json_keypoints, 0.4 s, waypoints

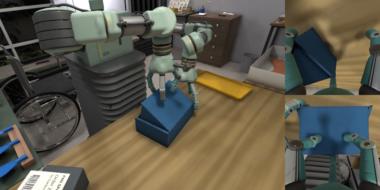R 472 -48 141, 5 1 -100, -38 -93 -3, 64, tips 0 -38 147, 35 20 148, -35 22 147. L 471 88 41, 3 -18 -98, -14 97 -18, 142, tips 0 89 142, 79 -45 141, -81 -44 140. Base. Camera 806 -463 485, -61 56 -56, 70 71 -5
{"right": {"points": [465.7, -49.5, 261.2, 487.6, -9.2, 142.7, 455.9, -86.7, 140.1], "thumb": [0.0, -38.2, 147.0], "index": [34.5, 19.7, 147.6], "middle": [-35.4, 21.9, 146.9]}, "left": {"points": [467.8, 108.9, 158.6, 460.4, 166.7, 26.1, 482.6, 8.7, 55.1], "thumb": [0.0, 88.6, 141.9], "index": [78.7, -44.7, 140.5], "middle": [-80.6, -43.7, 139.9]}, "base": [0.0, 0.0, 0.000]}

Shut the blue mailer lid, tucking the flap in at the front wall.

{"right": {"points": [488.1, -46.2, 321.7, 515.3, -8.4, 204.5, 486.0, -80.3, 200.3], "thumb": [0.0, -37.8, 146.5], "index": [33.0, 19.3, 146.7], "middle": [-30.3, 16.6, 145.8]}, "left": {"points": [466.7, 108.3, 156.8, 459.0, 166.9, 24.6, 480.3, 8.6, 52.6], "thumb": [0.0, 88.7, 141.9], "index": [73.3, -42.9, 143.3], "middle": [-73.9, -43.2, 143.1]}, "base": [-0.7, -0.3, 0.000]}
